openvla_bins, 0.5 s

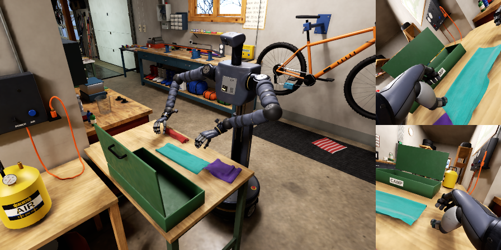R -201 57 1727, 6 97 -24, -63 -14 -76, 33, tips 14 23 124, 21 71 125, 4 71 125, -13 71 122, -28 73 110. L 84 134 1450, -38 89 27, 87 24 43, 48, tips 15 -15 125, 21 -78 126, 4 -78 125, -13 -79 122, -27 -81 110. Base. Camera 926, -2 -89 -46

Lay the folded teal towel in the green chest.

128 128 128 128 128 128 89 128 128 128 128 128 128 128 128 128 128 128 128 128 128 128 105 123 139 130 181 131 156 128 132 128 128 125 128 128 125 128 128 124 128 128 124 128 128 128 128
